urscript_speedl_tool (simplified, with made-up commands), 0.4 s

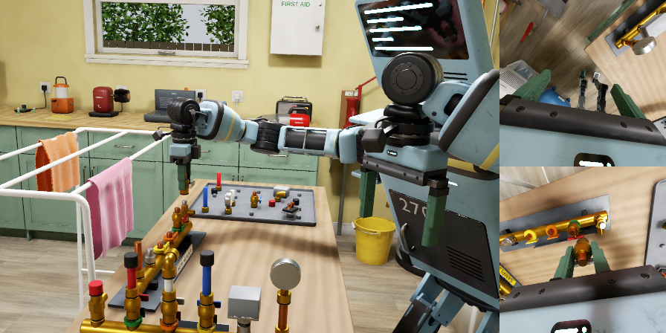R -173 364 1204, 1 100 0, 15 0 99, 30. L 224 233 611, 0 100 0, -50 0 87, 110. Base. Camera 556, 1 25 97, 100 -4 0

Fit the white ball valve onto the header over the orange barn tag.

right: speedl(in_tool([0.028, -0.184, 0.095, 0.00, 0.00, 0.00]), a=5)
right: rq_move(213)
left: speedl(in_tool([0.000, 0.000, 0.000, 0.00, 0.00, 0.00]), a=5)
left: rq_move(0)
set_base([0.000, 0.000, 0.000])
